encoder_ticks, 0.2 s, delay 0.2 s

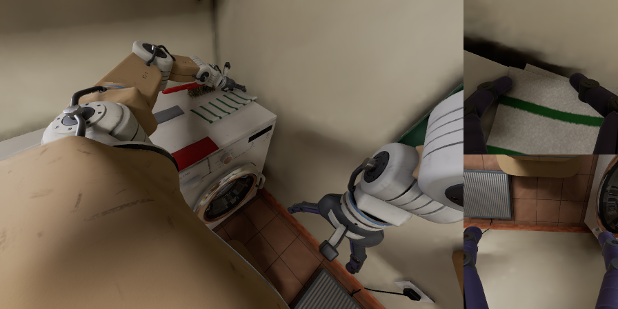R joints 111 -12 -90 97 -84 17 110, 283 14 46, 0 0 -100, 0 100 0, 126, tips 0 -74 146, 0 74 147. L joints 97 65 -125 54 -9 8 -147, 591 677 21, 80 17 -58, 34 -92 20, 64, tips 0 40 146, 0 -40 146. Torso joints 412. Camera 78 65 427, 39 51 -76, 79 -61 0
3313,1912,1023,3151,1094,2244,3297,126,0,-74,146,0,74,147,3150,2792,623,2658,1947,2137,372,64,0,40,146,0,-40,146,412

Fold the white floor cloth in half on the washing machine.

3313,1911,1022,3149,1094,2245,3296,126,0,-74,146,0,74,147,3148,2794,623,2667,1948,2131,372,64,0,41,146,0,-40,146,412
